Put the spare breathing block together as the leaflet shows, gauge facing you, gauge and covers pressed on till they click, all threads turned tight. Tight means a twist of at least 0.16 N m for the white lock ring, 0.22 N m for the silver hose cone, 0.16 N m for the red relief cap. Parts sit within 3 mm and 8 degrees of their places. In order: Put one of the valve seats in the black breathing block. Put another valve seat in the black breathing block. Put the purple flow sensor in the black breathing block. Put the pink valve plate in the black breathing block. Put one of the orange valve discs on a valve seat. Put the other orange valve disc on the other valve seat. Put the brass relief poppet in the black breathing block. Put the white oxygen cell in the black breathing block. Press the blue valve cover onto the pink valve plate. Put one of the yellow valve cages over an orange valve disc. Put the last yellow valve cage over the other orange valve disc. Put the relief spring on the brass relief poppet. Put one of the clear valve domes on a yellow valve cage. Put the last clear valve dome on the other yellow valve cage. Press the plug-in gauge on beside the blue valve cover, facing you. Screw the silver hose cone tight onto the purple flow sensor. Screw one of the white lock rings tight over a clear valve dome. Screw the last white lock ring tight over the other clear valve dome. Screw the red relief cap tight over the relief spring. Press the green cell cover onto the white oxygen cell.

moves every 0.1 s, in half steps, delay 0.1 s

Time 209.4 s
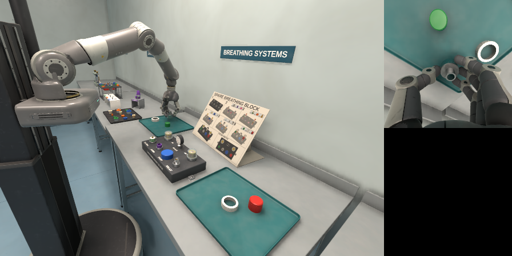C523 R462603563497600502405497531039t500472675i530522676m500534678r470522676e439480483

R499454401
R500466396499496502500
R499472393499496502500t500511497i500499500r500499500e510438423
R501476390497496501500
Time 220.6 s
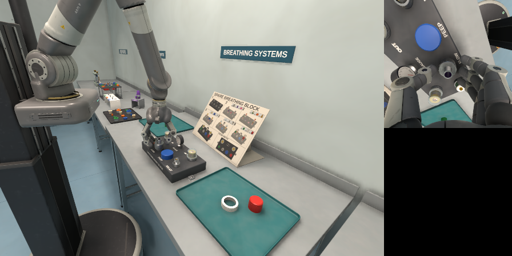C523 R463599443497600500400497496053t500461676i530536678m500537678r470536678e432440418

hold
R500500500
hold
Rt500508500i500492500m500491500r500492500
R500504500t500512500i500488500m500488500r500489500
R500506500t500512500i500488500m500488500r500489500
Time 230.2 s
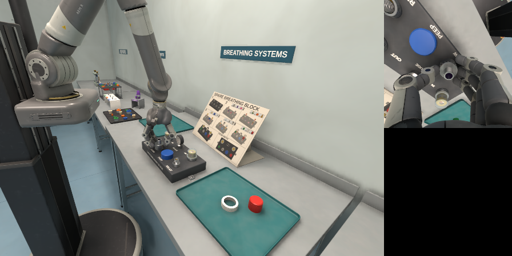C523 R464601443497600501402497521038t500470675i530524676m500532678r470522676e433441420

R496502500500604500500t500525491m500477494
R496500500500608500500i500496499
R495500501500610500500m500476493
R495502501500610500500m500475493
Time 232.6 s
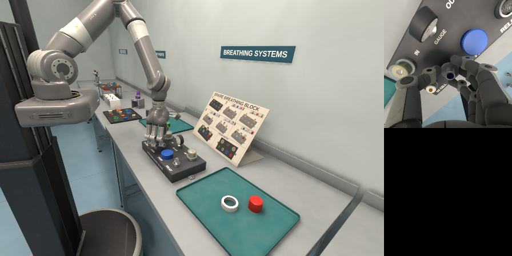C523 R463601444499600497461496408038t500473675i530514674m500533679r470512673e416453480

R500502493500610500500
R498502492500610500500
R497502494501606498500t500522492i500499500m500473492
R496502495500592500500
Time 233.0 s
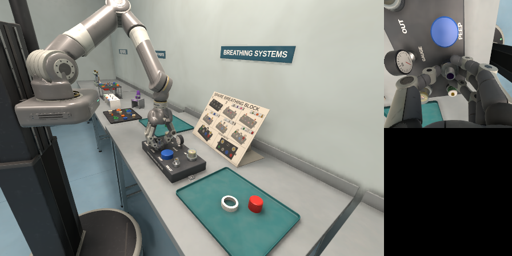C523 R464601443496600499403496477038t500473675i530514674m500534679r470512673e413464492

R496502495500576500500
R495502497500558500500
R496500500501542498500
R496502500500524500500
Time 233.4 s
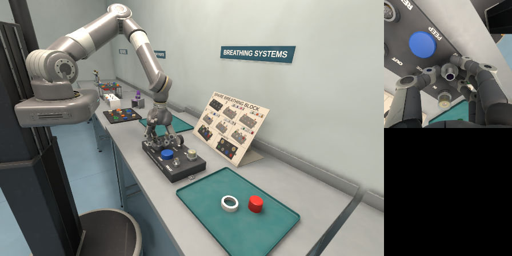C523 R464601443496600501403496524037t500472675i530513674m500533679r470513674e413468495

Rt500524491i500499500m500471491r500496499
hold
hold
R495500501500508500500
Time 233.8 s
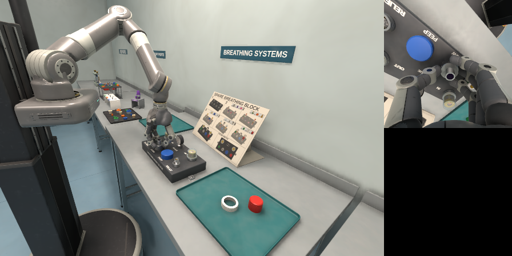C523 R464601443497600501406496533037t500473675i530512674m500533679r470513674e412469496

R496500500500516500500
R496502500500520500500
R496502500500518500500
R495500501500512500500
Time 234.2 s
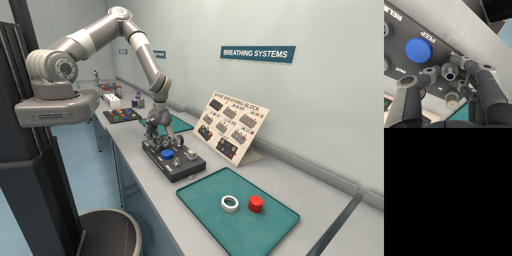C523 R464601443497600501409497541037t500473675i530512673m500533679r470513674e412470496

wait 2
R496502500t500518494m500478494
Rt500506499m500492499r500499500
Rt500499500i500501500m500501500r500501500
R497504501t500498500i500502500m500502500r500503500
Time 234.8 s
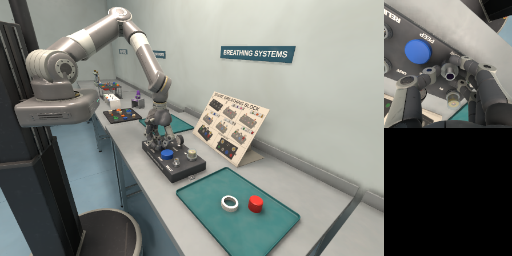C523 R464601443497600501410497544038t500472675i530512673m500533679r470513674e412470497

R497504501t500498499i500504500m500503499r500504500
R497500501t500497500i500505501m500504500r500505501
R497484501t500490500i500519503m500507500r500520503
R498466499500498500500t500489500i500519503m500503499
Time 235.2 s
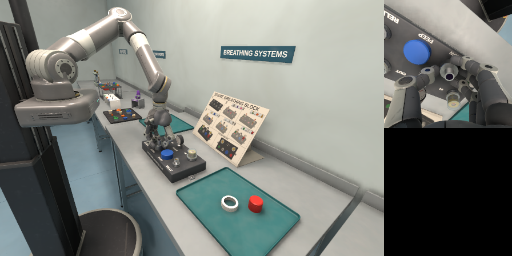C523 R464601443497600501411497545045t500468675i530515674m500536679r470516674e412471497

R500450500500486500500t500492500i500516503m500499499r500515502
R501444498500470500500t500498501i500508502r500507502
R500462500500446500500t500501500i500504501m500498500r500503501
R500484500500426500500
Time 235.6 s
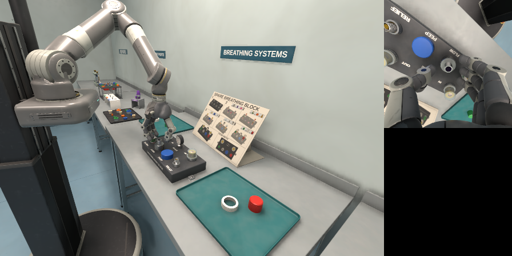C523 R463592443497600501406497534056t500459675i530534677m500538678r470535677e406462494

R503496499500424500500t500501500i500502500m500499500
R503496499499432502500r500501500
R500496500499444502500
R500498500500454500500
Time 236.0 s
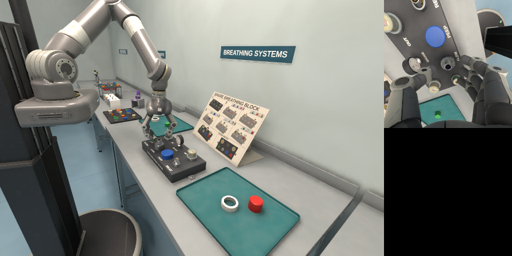C523 R463589443497600499402496480053t500461676i530536678m500537678r470536678e406454486

R500500500500458500500
R500498500500460500500
R500498500500476500500
hold
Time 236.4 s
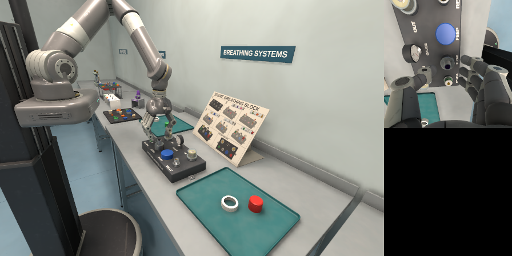C523 R464589443497600498415496448053t500461676i530537678m500537678r470537678e407450482

R500500500500500500500
hold
R499500502500498500500t500496500i500505500m500505500r500505500
R497494514500490500500t500494500i500507500m500507500r500507500
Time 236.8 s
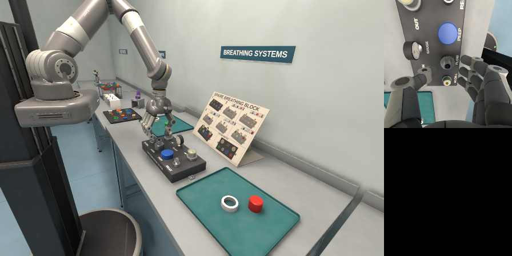C523 R463589443497600498417496445053t500461676i530537678m500537678r470537678e407449481

R492490530500478500500t500494500m500506500
R486490561500456500500
R480492588500436500500
R477496600500426500500
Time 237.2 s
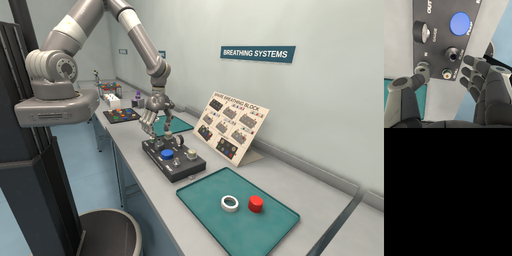C523 R461587453498600497433496426065t500455676i530543678m500543678r470543678e402447481

R475498601500424500500
R475500603500424500500
R475502603502424501500
R475504603502424501500
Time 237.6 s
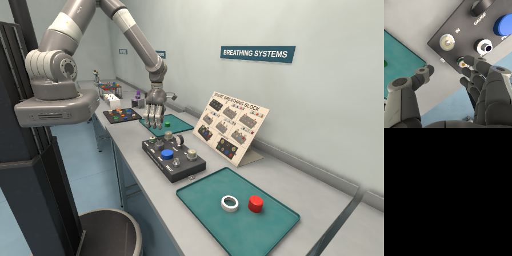C523 R455587475500600496486496401065t500455676i530543678m500543678r470543678e391443481

R475504603502424501500
R475506603500424500500
R476508602500424500500
R476508602502426501500
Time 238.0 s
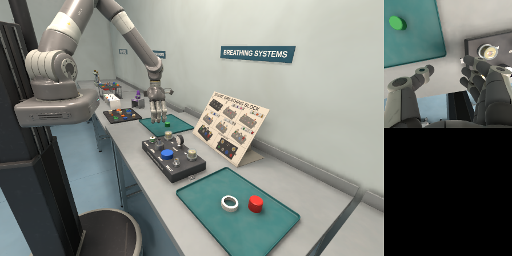C523 R450588498502600496544495410065t500455676i530543678m500543678r470543678e387444482

R476508602502426501500
R476510602502426501500
R476514602502426501500e503522523
R476516602503424499500e504526525
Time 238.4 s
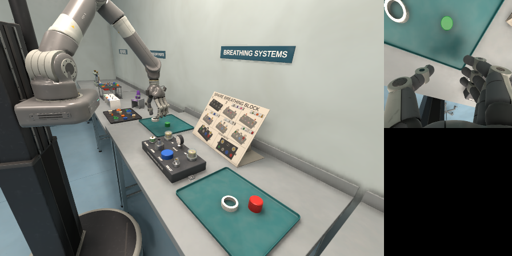C523 R445590521503600497586496449065t500455676i530543678m500543678r470543678e387447486

R475516601502426501500
R475518601502426501500
R478522598502426501500
R478528598502428501500
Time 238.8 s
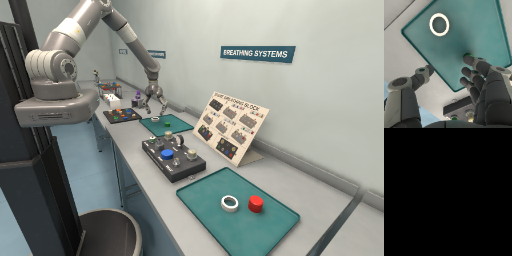C523 R439594544504600499600497506065t500455676i530543678m500543678r470543678e388454492

R479534594503432499500
R479542580503442499500
R485546563502454501500
R492542534502472501500
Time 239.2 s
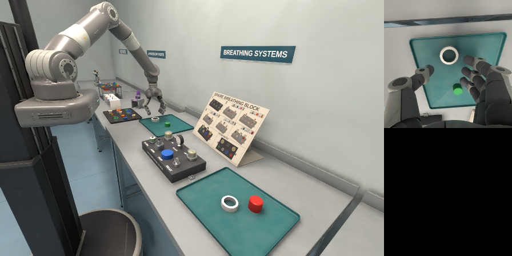C523 R434604565503600501583497555065t500455676i530543678m500543678r470543678e394468502

R498534512503490499500
R501518503503498499500
R500508500
hold
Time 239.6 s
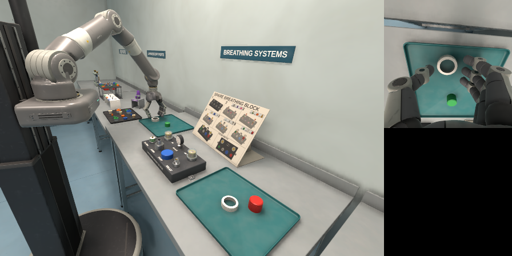C523 R433609567503600502580497560065t500455676i530543678m500543678r470543678e395471503

hold
hold
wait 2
R501504498
R501512498
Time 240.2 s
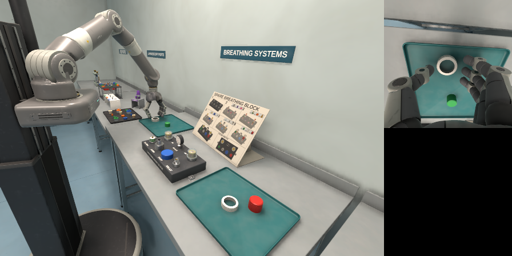C523 R434609566503600502580496559065t500455676i530543678m500543678r470543678e395472503

R501520498
R500522500
R500518500
R500512500
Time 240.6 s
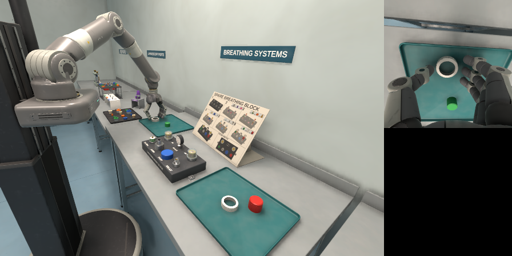C523 R434613566503600502580496559065t500455676i530543678m500543678r470543678e396474505

hold
hold
hold
R499500497t500508500i500492500m500492500r500492500
R499502497t500512500i500488500m500488500r500488500
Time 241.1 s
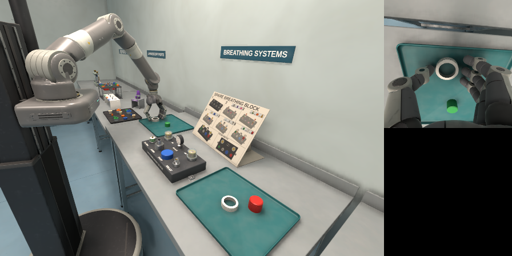C523 R434614566503600502580496559065t500455676i530543678m500543678r470543678e396475505

R500502500t500512500i500489500m500488500r500488500
Rt500512500i500489500r500488500
Rt500501499i500501500m500498499r500501500
Rt500504499i500502500m500495499r500502500
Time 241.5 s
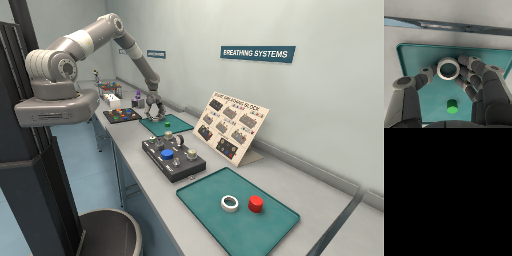C523 R434614566503600502580496559051t500464676i530530678m500538679r470529678e396475505

Rt500507498i500501499m500492498r500502499
R500496500t500509498r500499499
R501482498t500510497i500497499m500490498r500497499
R501464494500496500500t500509498i500497500
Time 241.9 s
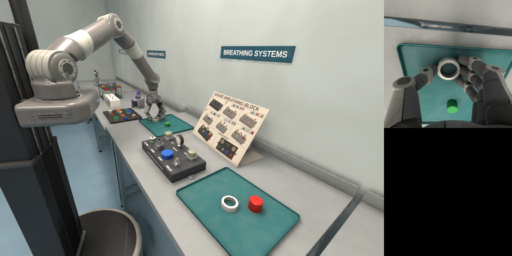C523 R434614566503600502580496559051t500464676i530531677m500538678r470531677e396475505

R509442473500480500500m500489498r500498500
R521428447500460500500m500488498
R530434423500444500500
R534448409499434502500
